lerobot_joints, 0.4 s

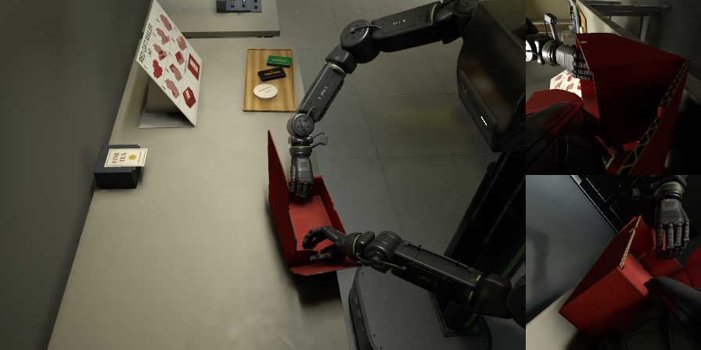R joints 57 35 -99 74 -56 34 90, 467 -93 14, 8 11 -99, -9 99 11, 3, tips 12 31 103, 18 46 104, 3 48 104, -10 49 102, -23 52 91. L joints 8 43 -45 104 26 -19 -50, 477 143 63, 76 7 -65, -11 99 -3, 16, tips 13 -25 104, 17 -55 105, 1 -52 105, -11 -53 103, -24 -52 92. Torso joints 820. Base. Camera 643 766 991, -5 -69 -72, -100 6 1
{"right_j1.pos": 56.9, "right_j2.pos": 35.1, "right_j3.pos": -99.4, "right_j4.pos": 73.6, "right_j5.pos": -56.5, "right_j6.pos": 33.6, "right_j7.pos": 89.8, "right_grip.pos": 4, "right_thumb_x.pos": 11.9, "right_thumb_y.pos": 30.7, "right_thumb_z.pos": 103.5, "right_index_x.pos": 17.9, "right_index_y.pos": 45.9, "right_index_z.pos": 103.6, "right_middle_x.pos": 3.3, "right_middle_y.pos": 47.5, "right_middle_z.pos": 103.9, "right_ring_x.pos": -9.9, "right_ring_y.pos": 48.8, "right_ring_z.pos": 101.7, "right_little_x.pos": -23.3, "right_little_y.pos": 51.7, "right_little_z.pos": 91.1, "left_j1.pos": 7.5, "left_j2.pos": 43.2, "left_j3.pos": -44.9, "left_j4.pos": 103.6, "left_j5.pos": 26.0, "left_j6.pos": -18.5, "left_j7.pos": -50.2, "left_grip.pos": 20, "left_thumb_x.pos": 13.2, "left_thumb_y.pos": -24.6, "left_thumb_z.pos": 104.0, "left_index_x.pos": 17.5, "left_index_y.pos": -54.7, "left_index_z.pos": 105.4, "left_middle_x.pos": 1.3, "left_middle_y.pos": -52.3, "left_middle_z.pos": 105.1, "left_ring_x.pos": -10.6, "left_ring_y.pos": -52.7, "left_ring_z.pos": 102.5, "left_little_x.pos": -23.9, "left_little_y.pos": -52.4, "left_little_z.pos": 92.0, "t1.pos": 820.3, "forward.pos": 0.0, "left.pos": 0.0, "turn_left.pos": 0.0}

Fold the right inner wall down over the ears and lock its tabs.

{"right_j1.pos": 56.5, "right_j2.pos": 36.1, "right_j3.pos": -98.9, "right_j4.pos": 74.3, "right_j5.pos": -56.0, "right_j6.pos": 32.8, "right_j7.pos": 89.9, "right_grip.pos": 0, "right_thumb_x.pos": 18.8, "right_thumb_y.pos": 68.1, "right_thumb_z.pos": 79.0, "right_index_x.pos": 16.3, "right_index_y.pos": 28.8, "right_index_z.pos": 94.6, "right_middle_x.pos": 3.9, "right_middle_y.pos": 40.2, "right_middle_z.pos": 100.0, "right_ring_x.pos": -9.5, "right_ring_y.pos": 43.9, "right_ring_z.pos": 99.7, "right_little_x.pos": -23.3, "right_little_y.pos": 52.4, "right_little_z.pos": 91.1, "left_j1.pos": 14.1, "left_j2.pos": 58.3, "left_j3.pos": -50.0, "left_j4.pos": 110.6, "left_j5.pos": 44.5, "left_j6.pos": -8.3, "left_j7.pos": -46.4, "left_grip.pos": 50, "left_thumb_x.pos": 12.2, "left_thumb_y.pos": -12.6, "left_thumb_z.pos": 104.0, "left_index_x.pos": 17.5, "left_index_y.pos": -66.2, "left_index_z.pos": 105.3, "left_middle_x.pos": 2.8, "left_middle_y.pos": -65.7, "left_middle_z.pos": 105.1, "left_ring_x.pos": -10.8, "left_ring_y.pos": -65.7, "left_ring_z.pos": 102.6, "left_little_x.pos": -23.1, "left_little_y.pos": -67.4, "left_little_z.pos": 91.3, "t1.pos": 820.6, "forward.pos": 0.0, "left.pos": -0.1, "turn_left.pos": 0.0}
